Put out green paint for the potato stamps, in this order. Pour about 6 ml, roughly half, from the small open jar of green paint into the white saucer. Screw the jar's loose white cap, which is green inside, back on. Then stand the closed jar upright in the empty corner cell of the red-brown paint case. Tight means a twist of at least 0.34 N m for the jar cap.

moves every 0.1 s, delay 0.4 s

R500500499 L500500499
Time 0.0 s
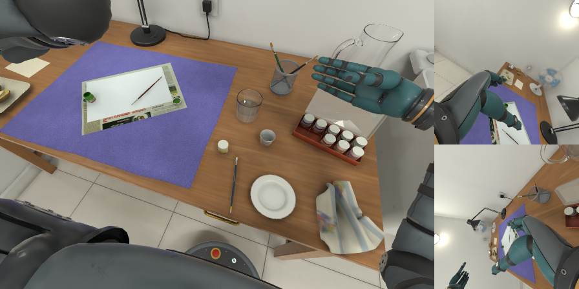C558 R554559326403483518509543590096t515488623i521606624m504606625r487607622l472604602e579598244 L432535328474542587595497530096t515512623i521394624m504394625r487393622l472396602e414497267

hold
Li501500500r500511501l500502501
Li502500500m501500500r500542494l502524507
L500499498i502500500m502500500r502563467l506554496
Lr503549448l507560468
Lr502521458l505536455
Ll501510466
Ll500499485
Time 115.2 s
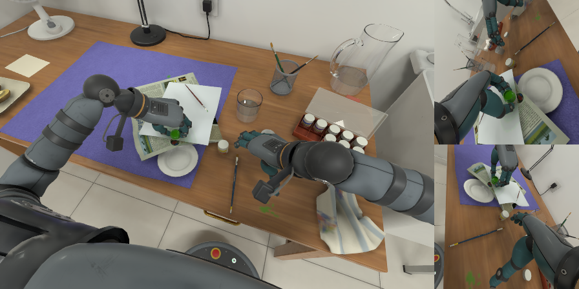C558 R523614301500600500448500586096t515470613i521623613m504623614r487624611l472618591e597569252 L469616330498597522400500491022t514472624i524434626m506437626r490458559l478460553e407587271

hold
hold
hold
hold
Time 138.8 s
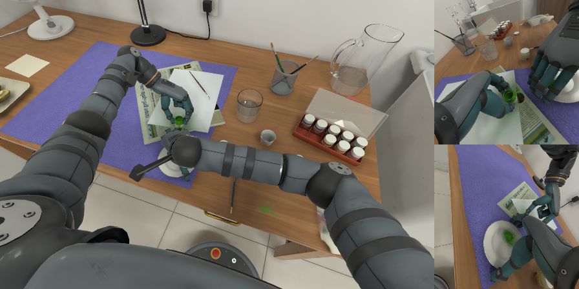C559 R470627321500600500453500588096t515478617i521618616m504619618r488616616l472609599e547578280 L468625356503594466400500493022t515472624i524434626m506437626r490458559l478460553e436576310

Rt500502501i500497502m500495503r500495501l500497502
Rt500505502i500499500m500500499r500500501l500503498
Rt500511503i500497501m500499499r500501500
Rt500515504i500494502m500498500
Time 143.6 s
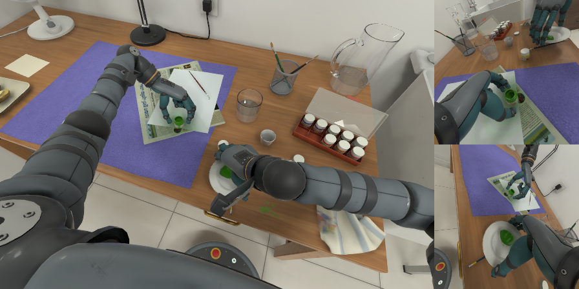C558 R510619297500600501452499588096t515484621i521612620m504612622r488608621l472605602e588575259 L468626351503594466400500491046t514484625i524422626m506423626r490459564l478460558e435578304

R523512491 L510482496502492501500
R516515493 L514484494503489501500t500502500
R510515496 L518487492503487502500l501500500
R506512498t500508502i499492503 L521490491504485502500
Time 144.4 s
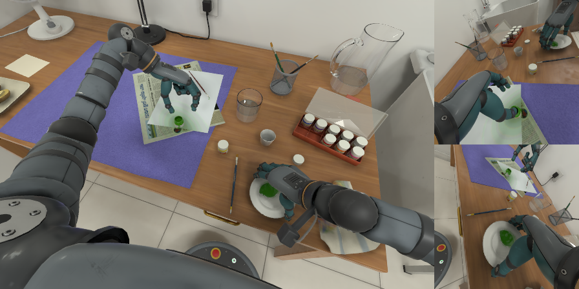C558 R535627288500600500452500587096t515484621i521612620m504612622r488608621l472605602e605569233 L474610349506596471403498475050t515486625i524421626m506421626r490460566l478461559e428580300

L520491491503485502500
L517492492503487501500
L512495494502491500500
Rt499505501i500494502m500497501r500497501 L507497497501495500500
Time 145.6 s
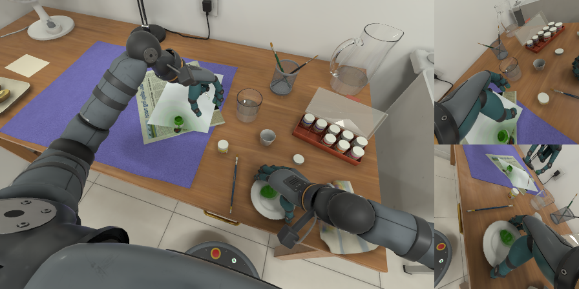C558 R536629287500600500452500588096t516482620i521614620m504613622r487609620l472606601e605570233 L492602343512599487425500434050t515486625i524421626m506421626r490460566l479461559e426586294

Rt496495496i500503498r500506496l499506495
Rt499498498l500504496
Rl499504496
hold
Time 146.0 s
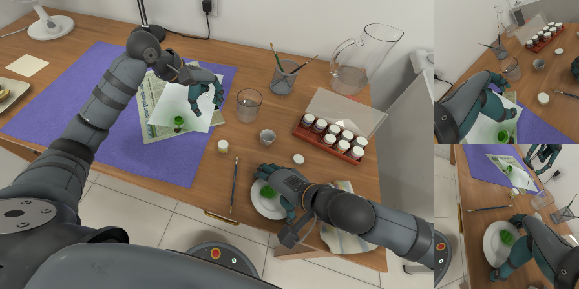C558 R536629287500600500452500588096t516475617i521620615m503620616r487617615l473611597e605570233 L492602343512598487425500434050t515486625i524421626m506421626r490460566l479461559e426586294

Rl499503497
hold
hold
R500494500
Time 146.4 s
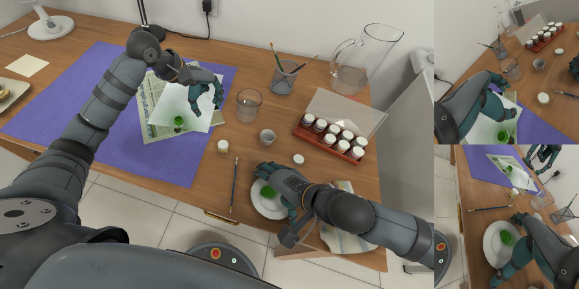C558 R536629287500600500452500588096t514470612i521623613m503623614r487623611l472617593e605570233 L492602343512598487425500434050t515486625i524421626m506421626r490460566l479461559e426586294

R501487500
R505479501
R510474501499501501500 L502500499
R522475500499504503500 L508500496500498500500
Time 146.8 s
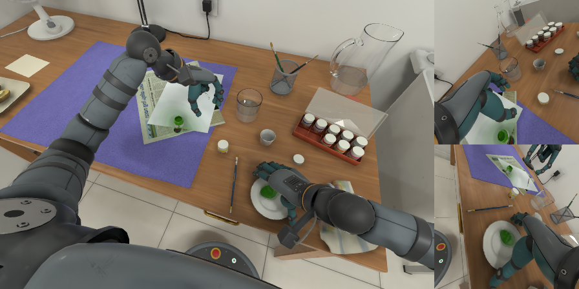C558 R536629287500600500452500588096t515470612i521623613m503623614r487623611l471618591e605570233 L492602343512598487425500434050t515486625i524421626m506421626r490460566l479461559e426586294

R535480499499507505500 L517501492501496501500
R545485498498509506500 L530502486502493502500
R550487499498510506500 L542502481502490503500
R552488500498510506500 L547503479502489503500
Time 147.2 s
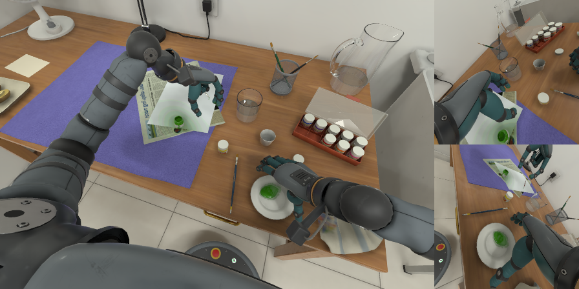C558 R538621288500600500452500588096t515470612i521623613m503623614r487623611l471619591e607564231 L493603343512598487425500434050t515486625i524421626m506421626r490460566l479461559e426586294

R553488499498510506500 L547503480502489503500
R552487499498510506500 L546503480502489503500
R551487499498510506500 L545503480503489502500
R548489498498509506500 L543505481503490502500
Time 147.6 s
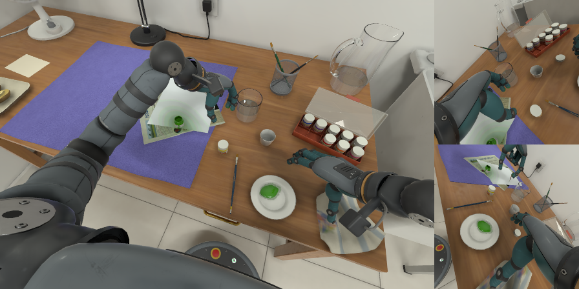C558 R557614288491600498464499593096t515470612i521623613m503623614r487623611l471619591e610554214 L505604338510599490432499427050t515486625i524421626m506421626r490460566l479461559e434589296

R543490498498509506500 L541507482502490502500e539493503
R531492499498507504500 L538510483501491502500e533486507
R518494499499504502500 L534513485501492502500e532489502
R507497499 L532515486501493502500e533496494
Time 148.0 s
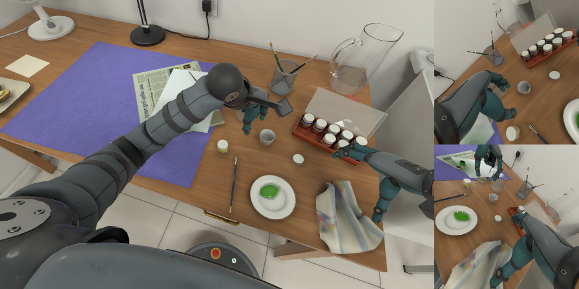C558 R580608288481598497479499598096t515470612i521623613m503623614r487623611l471619591e608549202 L526605330507600495445499416050t515486625i524421626m506421626r490460566l479461559e453592298

L530516487501494502500e532499490
L527517488501495501500e528494494
L524515489501495501500e523489498
R499499500 L517511492501496501500e518489499
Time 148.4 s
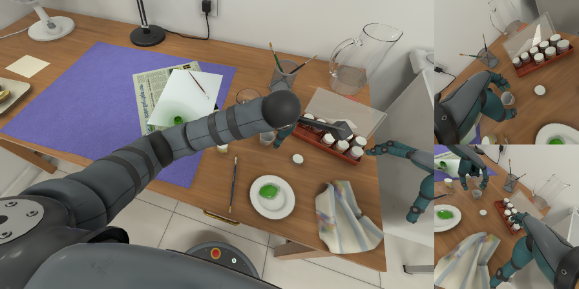C558 R594605287474597497489500599096t515470612i521623613m503623614r487623611l471619591e608547200 L543610323503600498458499409050t515486625i524421626m506421626r490460566l479461559e468588300

L510506495e511493499
L503502498
hold
L499500499
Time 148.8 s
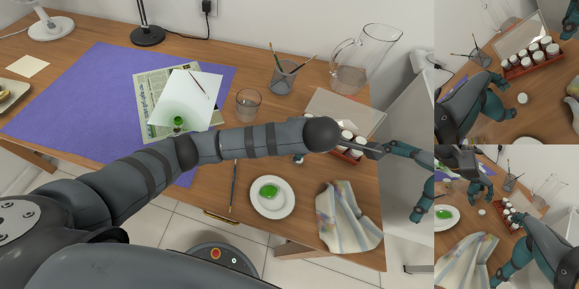C558 R595605287474597497489500599096t515470612i521623613m503623614r487623611l471619591e607547200 L556617317500600499466499406050t515486625i524421626m506421626r490460566l479461559e481586297

L499500499
hold
hold
R498500499 L498499500
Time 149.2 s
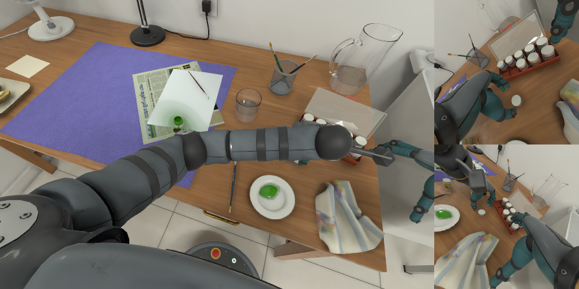C558 R595605288474597497489500599096t515470612i521623613m503623614r487623611l471619591e607547200 L559619316500600500467500405050t515486625i524421626m506421626r490460566l479461559e484584297

R497500499 L497499500
hold
hold
hold
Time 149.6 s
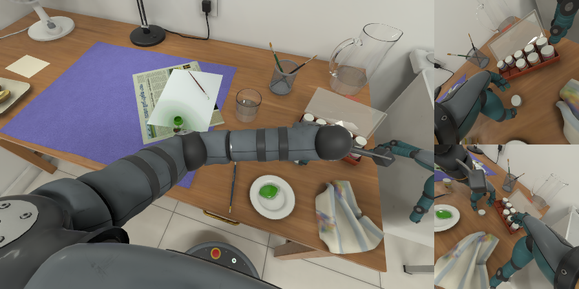C558 R595605288474597497489500599096t515470612i521623613m503623614r487623611l471619591e607547200 L559619316500600500467500406050t515486625i524421626m506421626r490460566l479461559e484584297

L499506499t500497499i500503499m500502499e501497502
L500513499t500492499i499505499m500504499r500500498l500500499e500495504
L500518499t500499500i500501500m500501500r500500501l500500501e500496503
L499520499t500497500i500502500m500502500r501500500l501500500e500497502
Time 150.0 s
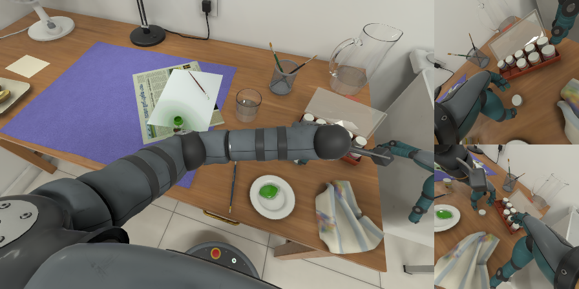C558 R594605287474597497489500599096t515470612i521623613m503623614r487623611l471619591e608547200 L558619316500600500467500405050t515486625i524421626m506421626r490460566l479461559e483584297

L499516499t500500501r500500501l500500501e500497502
L499509499t500497500e501497501
L499503500t500501500m500501500
Lt500501500
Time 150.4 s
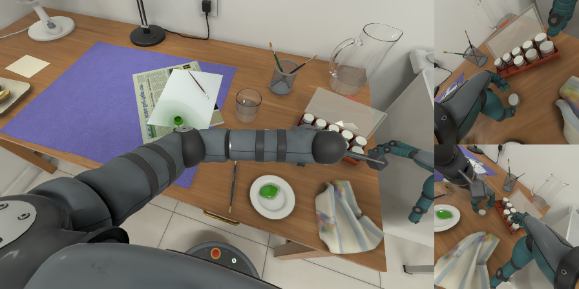C558 R594605287474597497489500599096t515470612i521623613m503623614r487623611l471619591e607547200 L559624316500600500467500406042t515481624i524424625m506423625r490460565l479461559e483583298

hold
Lt500497500i500502500m500502500
Lt500495500i500505500m500504500
Lt500495500m500504500
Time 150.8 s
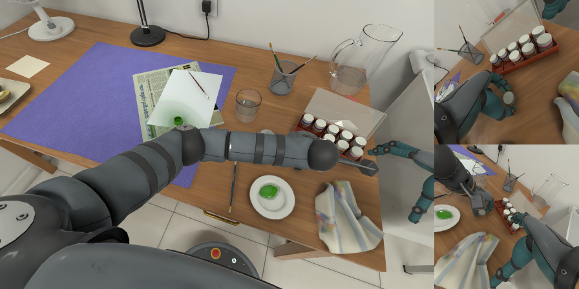C558 R594605287474597497489500599096t515470612i521623613m503623614r487623611l471619591e607547200 L559630316500600500467500406040t515480624i524425625m506425625r490460566l478461560e482582299

Lt500495500i500505500m500504500
Lt500496500i500504500m500504500
Lt500496500i500504500m500504500
Lt500500499i500499500m500504500
